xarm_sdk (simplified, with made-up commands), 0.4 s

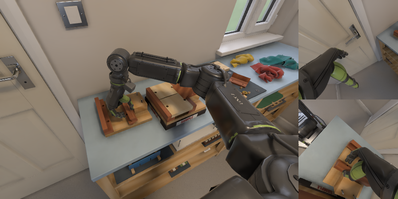R 481 -124 84, 0 -45 -89, 1 89 -45, 29, tips 15 25 124, 23 69 125, 6 69 125, -10 40 66, -22 39 60. L 480 329 317, 0 0 -100, -100 0 0, 96, tips 15 12 123, 21 -106 124, 4 -106 125, -13 -107 122, -28 -104 102. Base. Camera 96 -36 513, 65 -33 -69, -45 -89 0
right.set_servo_cartesian([480.9, -124.2, 84.3, -153.4, 0.3, 179.6])
right.set_gripper_position(259)
right.move_thumb(15.2, 24.6, 124.2)
right.move_index(23.3, 68.7, 125.2)
right.move_middle(6.4, 69.1, 125.1)
right.move_ring(-9.8, 40.0, 66.0)
right.move_little(-21.6, 38.9, 60.0)
left.set_servo_cartesian([480.0, 329.4, 317.3, 180.0, 0.0, -90.0])
left.set_gripper_position(850)
left.move_thumb(15.1, 12.0, 123.1)
left.move_index(21.1, -105.7, 124.2)
left.move_middle(4.0, -106.2, 125.3)
left.move_ring(-12.5, -106.9, 121.5)
left.move_little(-28.1, -104.4, 102.2)
base.move(0.0, 0.0, 0.0)

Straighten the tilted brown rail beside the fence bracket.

right.set_servo_cartesian([482.1, -126.2, 78.9, -153.4, 0.3, 179.6])
right.move_thumb(15.3, 24.4, 124.3)
right.move_index(23.3, 68.9, 125.3)
right.move_middle(6.5, 69.3, 125.2)
right.move_ring(-9.3, 40.1, 66.1)
right.move_little(-22.0, 39.0, 59.6)
left.set_servo_cartesian([480.0, 329.5, 317.3, 179.9, 0.0, -90.0])
base.move(0.0, -0.1, 0.0)
